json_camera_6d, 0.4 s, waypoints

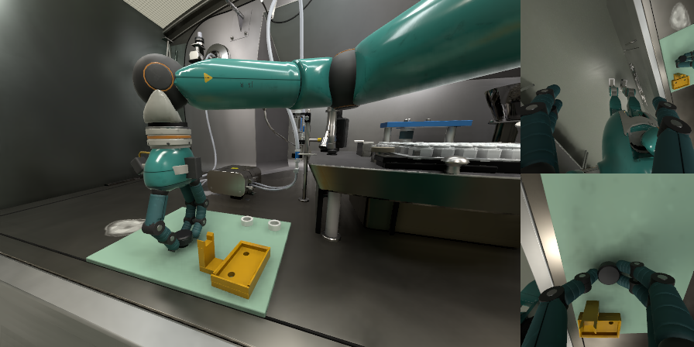R -133 104 293, 1 98 21, 28 -20 94, 23, tips 0 -20 145, 12 20 146, -12 20 146. L -338 -149 -54, 0 98 21, 71 -15 69, 126, tips 0 75 145, 12 -74 147, -12 -74 147. Base. Head -45 12. Camera 1091, 0 -98 -21
{"right": {"position": [-0.133, 0.104, 0.293], "rotation": [-0.959, -0.045, 0.279, 0.282, -0.203, 0.938], "gripper": 0.023, "thumb": [0.000, -0.020, 0.145], "index": [0.012, 0.020, 0.146], "middle": [-0.012, 0.020, 0.146]}, "left": {"position": [-0.338, -0.149, -0.054], "rotation": [-0.706, -0.149, 0.692, 0.708, -0.146, 0.691], "gripper": 0.126, "thumb": [0.000, 0.075, 0.145], "index": [0.012, -0.074, 0.147], "middle": [-0.012, -0.074, 0.147]}, "base": [0.000, 0.000, 0.000], "head": [-0.785, 0.208]}

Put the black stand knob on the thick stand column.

{"right": {"position": [-0.127, 0.049, 0.282], "rotation": [-0.959, -0.046, 0.280, 0.283, -0.203, 0.937], "gripper": 0.007, "thumb": [0.000, 0.002, 0.136], "index": [0.012, 0.002, 0.140], "middle": [-0.012, 0.004, 0.140]}, "left": {"position": [-0.338, -0.150, -0.054], "rotation": [-0.706, -0.149, 0.692, 0.708, -0.146, 0.691], "gripper": 0.126, "thumb": [0.000, 0.075, 0.145], "index": [0.012, -0.074, 0.147], "middle": [-0.012, -0.074, 0.147]}, "base": [0.000, 0.000, 0.000], "head": [-0.785, 0.208]}
